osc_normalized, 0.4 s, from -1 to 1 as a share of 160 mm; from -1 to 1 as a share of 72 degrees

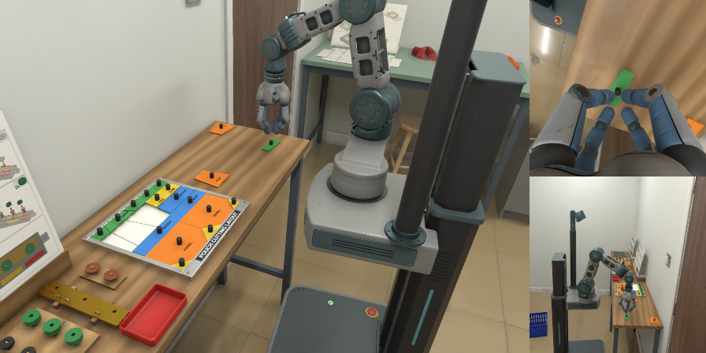R 360 -261 69, 0 0 -100, 90 -44 0, 22, tips 0 -20 158, 21 0 158, 0 21 157, -20 0 157. Base. Camera 66 929 634, 22 -82 -53, -96 -27 3

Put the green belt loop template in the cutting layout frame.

[0.000, -0.002, -0.103, 0.000, 0.000, 0.000, 0.73, 0.000, 0.000, 0.000, 0.000, 0.000, 0.000, 0.000, 0.000, 0.000, 0.000, 0.000, 0.000, 0.000, 0.000, 0.000]
